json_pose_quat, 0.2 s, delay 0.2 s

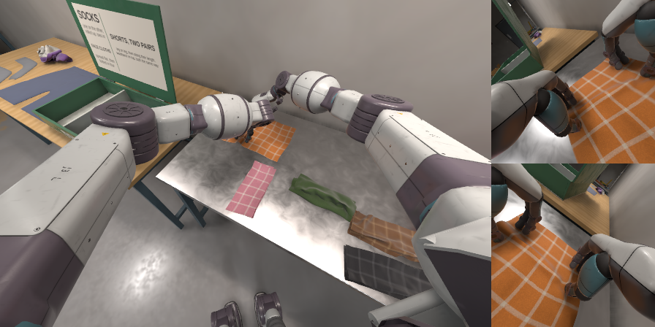R 907 -284 21, 0 1 -100, 62 79 1, 39, tips 21 29 153, 30 89 155, 6 88 154. L 779 -158 21, 1 1 -100, -80 -60 -1, 37, tips 21 -30 153, 30 -88 155, 6 -87 155. Base. Head -14 54. Camera 161 -17 674, 56 -14 -81, -25 -97 0
{"right": {"position": [0.907, -0.284, 0.021], "rotation": [0.002, -0.325, -0.946, -0.005], "gripper": 0.039, "thumb": [0.021, 0.029, 0.153], "index": [0.030, 0.089, 0.155], "middle": [0.006, 0.088, 0.154]}, "left": {"position": [0.779, -0.158, 0.021], "rotation": [0.004, -0.896, 0.445, -0.002], "gripper": 0.037, "thumb": [0.021, -0.030, 0.153], "index": [0.030, -0.088, 0.155], "middle": [0.006, -0.087, 0.155]}, "base": [0.000, 0.000, 0.000], "head": [-0.250, 0.951]}

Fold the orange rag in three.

{"right": {"position": [0.907, -0.286, 0.014], "rotation": [0.003, -0.326, -0.946, -0.006], "gripper": 0.010, "thumb": [0.023, 0.050, 0.148], "index": [0.030, 0.074, 0.151], "middle": [0.006, 0.081, 0.152]}, "left": {"position": [0.779, -0.159, 0.016], "rotation": [0.006, -0.895, 0.445, 0.000], "gripper": 0.014, "thumb": [0.022, -0.047, 0.150], "index": [0.029, -0.077, 0.152], "middle": [0.006, -0.081, 0.153]}, "head": [-0.248, 0.951]}
